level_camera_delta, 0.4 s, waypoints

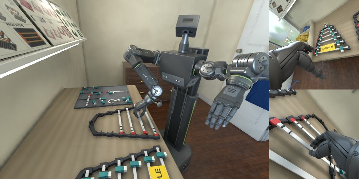R 48 485 637, -4 100 3, -98 -4 -18, 10, tips 12 28 104, 20 50 105, 6 51 105, -8 34 54, -18 33 49. L 288 254 341, 0 100 0, 79 0 62, 81, tips 13 10 103, 18 -89 104, 3 -90 105, -11 -90 102, -24 -88 86. Base. Camera 523, 2 42 91, 100 -4 0

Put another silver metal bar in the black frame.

R500506499501500500490t500503499i500499500m500499499r500500500l500500500 L500500500500500500500 B500500500
